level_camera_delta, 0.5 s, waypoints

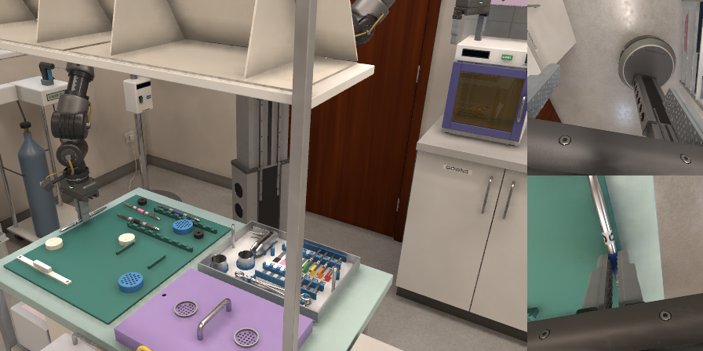R -523 728 1226, 0 100 0, -85 0 53, 8. L 630 250 1520, 0 100 0, -83 0 -56, 110. Base. Camera 760, 1 43 90, 100 -1 0

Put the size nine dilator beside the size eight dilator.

R550420480501501499492 L500501500 B500500500
